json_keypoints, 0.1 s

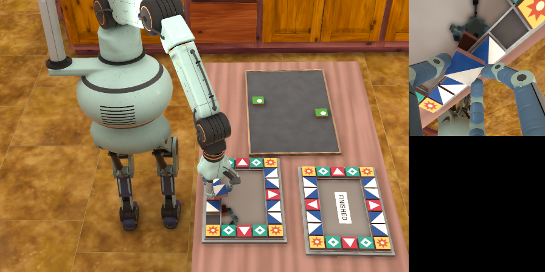R -563 -325 826, 0 2 -100, -24 97 2, 32, tips 0 -44 146, 12 7 146, -12 7 146. Base. Camera -1670 -380 2104, 72 5 -69, 3 -100 -4
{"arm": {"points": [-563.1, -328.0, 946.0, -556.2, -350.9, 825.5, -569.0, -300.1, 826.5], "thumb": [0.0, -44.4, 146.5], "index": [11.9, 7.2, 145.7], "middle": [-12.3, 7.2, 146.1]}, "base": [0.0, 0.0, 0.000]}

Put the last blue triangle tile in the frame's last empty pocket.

{"arm": {"points": [-605.9, -316.0, 938.0, -603.8, -331.9, 817.6, -608.4, -294.8, 818.4], "thumb": [0.0, -35.9, 144.6], "index": [9.3, 1.7, 143.3], "middle": [-9.3, 2.6, 144.7]}}
